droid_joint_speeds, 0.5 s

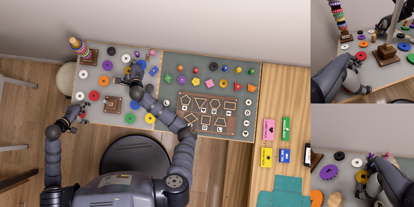R joints 34 20 -50 90 6 -65 90, 620 -58 19, 23 43 -87, 88 -47 0, 25, tips 16 19 107, 16 75 107, 6 44 68, -10 40 60, -21 40 55. L joints -9 22 0 122 47 -71 12, 416 168 29, -9 -48 -87, -98 19 0, 49, tips 15 -3 124, 15 -91 125, 6 -44 74, -10 -40 66, -21 -39 60. Torso joints 727. Base. Camera 333 -174 1458, 7 -1 -100, -9 -100 0

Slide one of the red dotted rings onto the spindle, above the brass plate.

[0.20, 0.39, 0.12, 0.59, 0.69, -0.22, -0.41, 0.89, 0.000, 0.000, 0.000, 0.000, 0.000, 0.000, 0.000, 0.000, -0.006, 0.000, 0.000, -0.002, -0.002, 0.001, -0.006, -0.08, 0.04, 0.21, -0.05, 0.09, 0.04, -0.04, 0.49, 0.000, 0.000, 0.000, 0.000, 0.000, 0.000, 0.000, 0.000, 0.000, 0.000, 0.000, 0.000, 0.000, 0.000, 0.000, 0.001, 0.000, 0.000, 0.000]
